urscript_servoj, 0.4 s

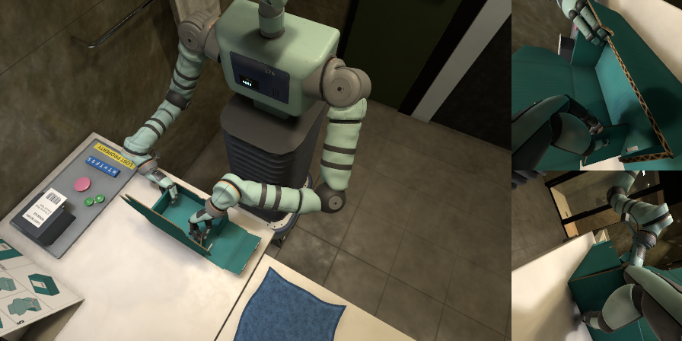R joints 15 22 -5 101 97 -84 -61, 459 -147 838, 43 29 -86, -4 95 30, 11, tips 10 27 104, 18 52 105, 3 50 104. L joints 44 25 -47 103 40 -81 15, 514 34 872, 48 27 -84, -46 89 2, 0, tips 13 -34 104, 18 -43 105, 4 -44 104. Torso joints 264. Base. Camera 656 327 1757, -42 -26 -87, -50 87 -2
servoj([0.2620, 0.3882, -0.0869, 1.7602, 1.6907, -1.4610, -1.0706]) # right
rq_move(219) # right
set_thumb([0.010, 0.027, 0.104]) # right
set_index([0.018, 0.052, 0.105]) # right
set_middle([0.003, 0.050, 0.104]) # right
servoj([0.7613, 0.4423, -0.8276, 1.8037, 0.6976, -1.4078, 0.2614]) # left
rq_move(255) # left
set_thumb([0.013, -0.034, 0.104]) # left
set_index([0.018, -0.043, 0.105]) # left
set_middle([0.004, -0.044, 0.104]) # left
set_torso([0.264])
set_base([0.000, 0.000, 0.0000])

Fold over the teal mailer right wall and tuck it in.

servoj([0.2508, 0.3670, -0.0765, 1.7212, 1.6966, -1.4492, -1.1563]) # right
rq_move(255) # right
set_thumb([0.017, 0.061, 0.087]) # right
set_index([0.017, 0.033, 0.096]) # right
set_middle([0.004, 0.041, 0.100]) # right
servoj([0.7728, 0.4357, -0.8274, 1.7787, 0.7188, -1.4091, 0.2537]) # left
set_thumb([0.013, -0.033, 0.104]) # left
set_index([0.018, -0.046, 0.105]) # left
set_middle([0.004, -0.045, 0.104]) # left
set_torso([0.263])
set_base([0.000, 0.000, 0.0002])
